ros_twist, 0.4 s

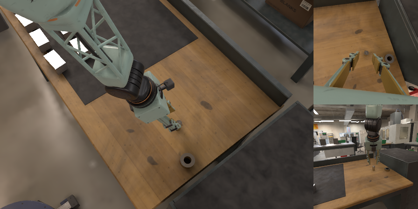R 811 -80 108, 40 -15 -90, -36 -93 0, 55. Camera 494 -365 994, 31 36 -88, 80 -60 3

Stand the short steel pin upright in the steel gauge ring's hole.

twist: {linear: {x: 0.008, y: -0.004, z: -0.021}, angular: {x: 0.00, y: 0.00, z: 0.00}}
gripper: {position: 0.055}
